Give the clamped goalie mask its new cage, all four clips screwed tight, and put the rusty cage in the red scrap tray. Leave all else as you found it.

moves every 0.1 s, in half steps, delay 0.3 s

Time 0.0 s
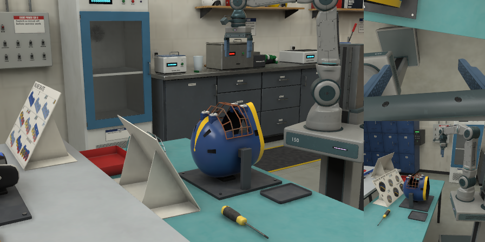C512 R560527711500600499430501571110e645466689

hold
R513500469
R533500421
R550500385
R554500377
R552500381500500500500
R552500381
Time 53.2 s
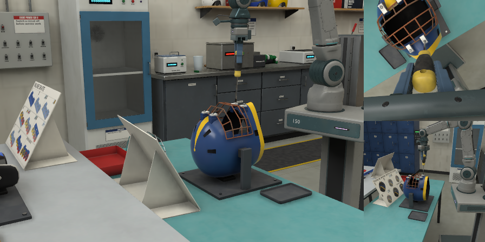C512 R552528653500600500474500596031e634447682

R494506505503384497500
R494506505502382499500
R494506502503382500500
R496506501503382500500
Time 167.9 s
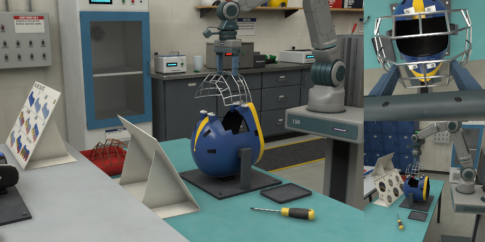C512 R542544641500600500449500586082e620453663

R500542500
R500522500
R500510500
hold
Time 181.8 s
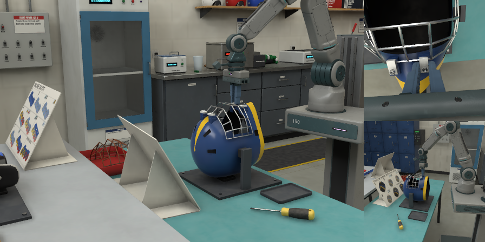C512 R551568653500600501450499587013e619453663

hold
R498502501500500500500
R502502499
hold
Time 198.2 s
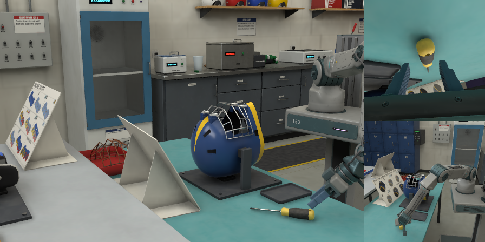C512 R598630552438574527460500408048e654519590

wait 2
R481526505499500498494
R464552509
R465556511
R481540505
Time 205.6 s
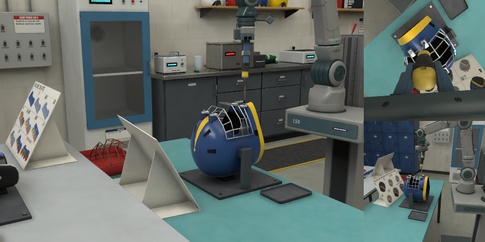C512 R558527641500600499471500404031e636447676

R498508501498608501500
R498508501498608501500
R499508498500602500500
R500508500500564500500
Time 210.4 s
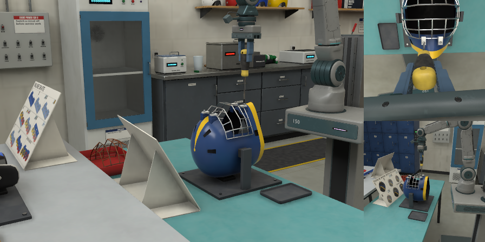C512 R558526642500600500427500568031e637447676

R500498500500384500500
R500500500500384500500
R499500498500392500500
R499500498501430502500
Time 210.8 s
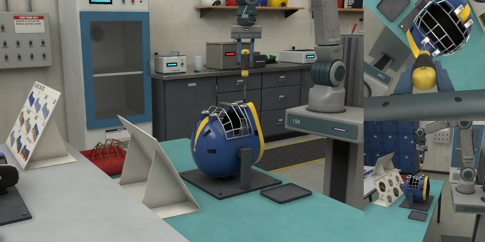C512 R557526641500600499402500480031e637447676

hold
R501498502500496500500
hold
hold
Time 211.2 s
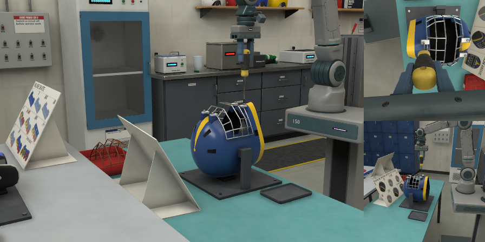C512 R557526641499600500419499442031e637447676

R500502500
R503506500
R503512500
R502514499500506500500
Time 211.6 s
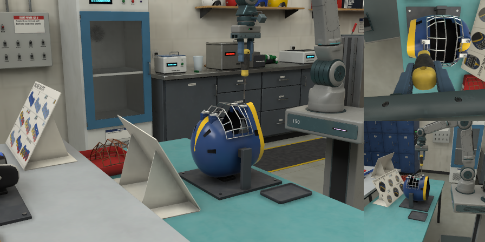C512 R557526641500600500419499442031e637447676

R500510500500546500500
R501510502499590498500
R501510502499614498500
R501510502499618498500
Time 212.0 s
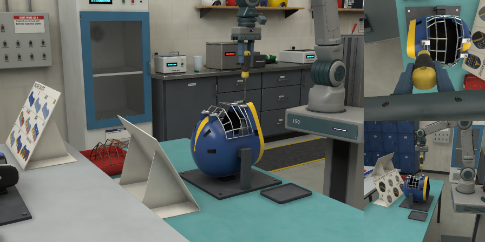C512 R558527641499600499412499453031e637447676

R502510499500618497500
R502510499500618497500
R503510500499618498500
R503510500499616498500
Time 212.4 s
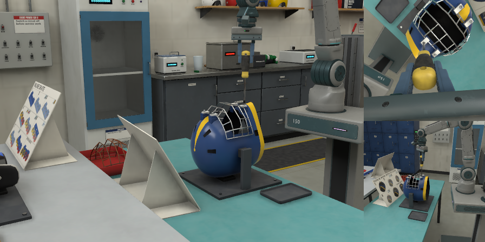C512 R558527642499600500410499544031e637447676

R502510499499616498500
R502510499500618497500
R502510499499618498500
R502510499499618498500
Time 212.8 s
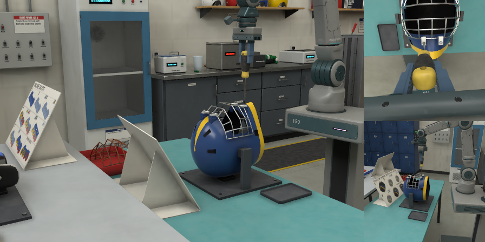C512 R558527642499600500464499593031e638447676

R502510499499618498500
R502510499499618498500
R502510499499618498500
R500510497499618498500
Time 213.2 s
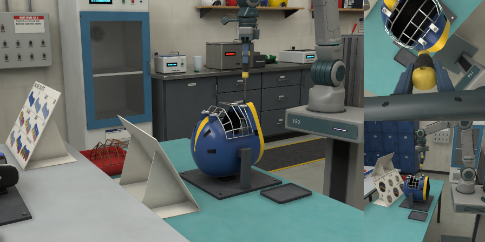C512 R558528641499600501556500583031e637447675

R500510497499618498500
R500510497499618498500e498502488
R500510497499618498500
R500510497499618498500
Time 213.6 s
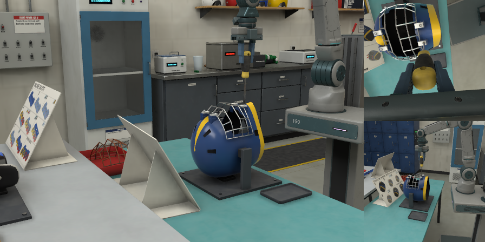C512 R558528641500600501597500522031e637447675

R499510498499618498500
R499510498499610498500
R500502500499570498500
R502494499499518498500
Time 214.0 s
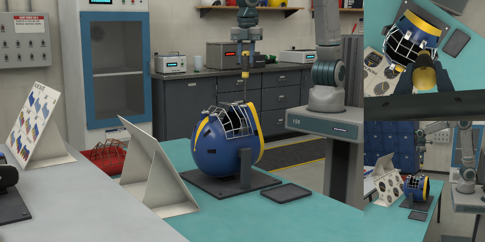C512 R558528641500600500574500433031e637447674

R502492499500458500500
R502494499500410500500
R501498502500388500500
R501498502500384500500
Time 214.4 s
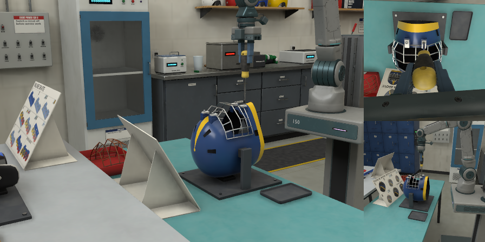C512 R558527641500600500576500435031e638447674

R501498502502384499500
R500500500502384499500
R500500500500384500500
R501500502500384500500
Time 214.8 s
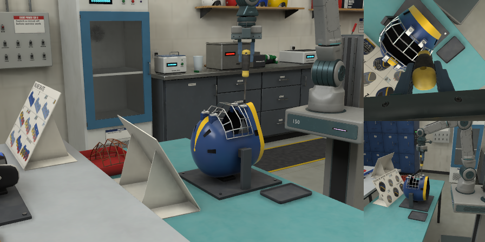C512 R558526641500600500600500504031e638447674

R501500502500384500500
R500500500500384500500
R498500501502384499500
R500498503502384499500
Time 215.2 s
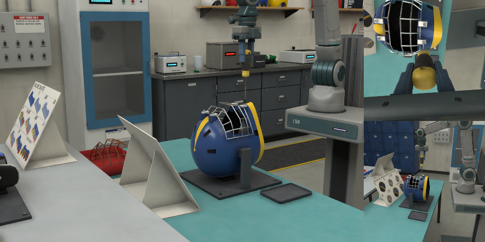C512 R558527641500600500554500584031e638447675

R498498501500384500500
R498500501500384500500
R498500501501384502500
R500500500501382502500
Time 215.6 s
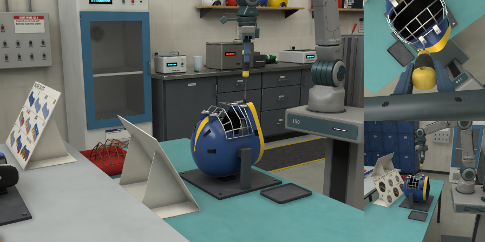C512 R558526641500600500483500599031e638447675

R500500500500382500500
R498500501502384499500
R497498500502384499500
R499498498500384500500
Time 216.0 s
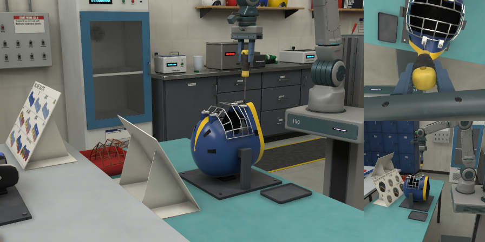C512 R558527642499600500414500551031e638447676

R499500498500384500500
R500500500500392500500
R500500500500430500500
hold
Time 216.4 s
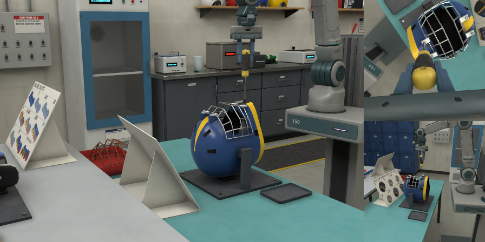C512 R558526641500600500405500469031e637447675

hold
R500500500500500500500
hold
hold
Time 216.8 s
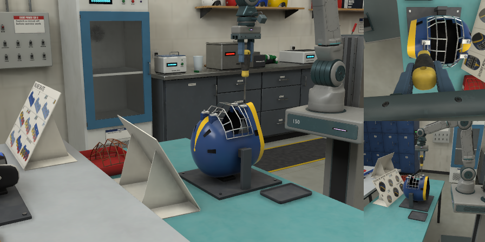C512 R558527641500600499419500441031e637447676

R497500500
R497502500
R497508500
R500514500500508500500
R500512500500546500500
R500510500500590500500
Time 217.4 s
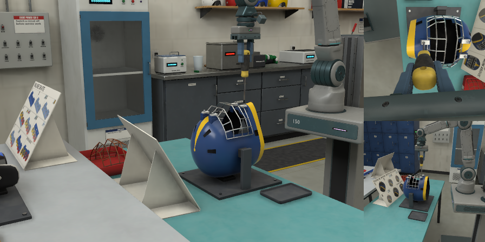C512 R557527641500600499419500441031e637447675

R500510500500612500500
R500510500500618500500
R500510500500618500500
R500510500500618500500
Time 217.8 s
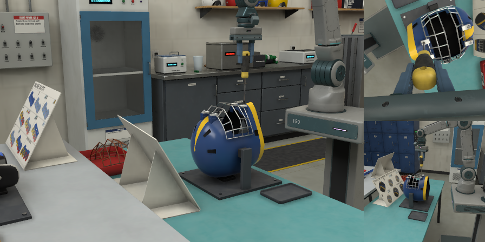C512 R557528641500600500400500491031e637447675

R500510500500618500500
R501510502498618501500
R500510500498618501500
R500510500499618498500
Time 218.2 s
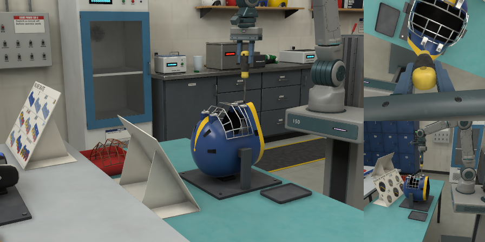C512 R558528641499600500428499570031e637447675

R499510498499618498500
R500510497500618500500
R500510497500618500500
R500510497498618501500
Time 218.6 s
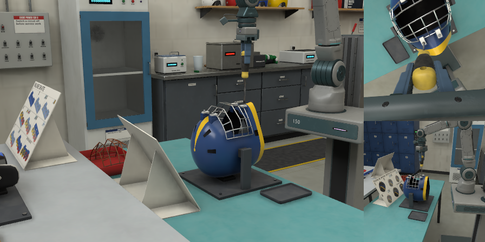C512 R558528642500600500506500600031e637447675

R499510498497618500500
R499510498498618501500
R500510497500618500500
R499510498498618501500
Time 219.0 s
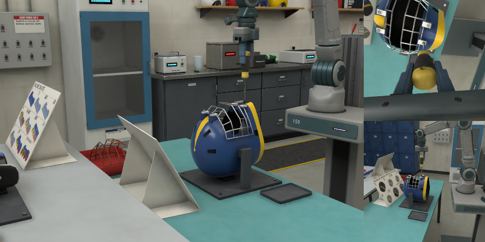C512 R558528641500600501579499561031e637447674

R499510498498618501500
R497512497497618500500
R497512497500618500500
R497510497500610500500
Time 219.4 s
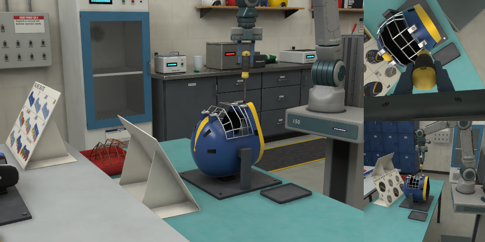C512 R558528641500600500598500480031e637447674

R497502500498570501500
R498494501498520501500
R500492500498458501500
R502494499498410501500
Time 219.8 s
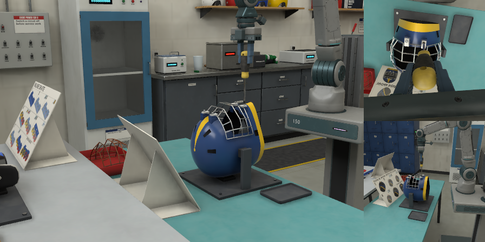C512 R557528641501600500560500420031e637447673

R503498500500388500500
R501500502502386499500
R500500500502384499500
R500500500500384500500
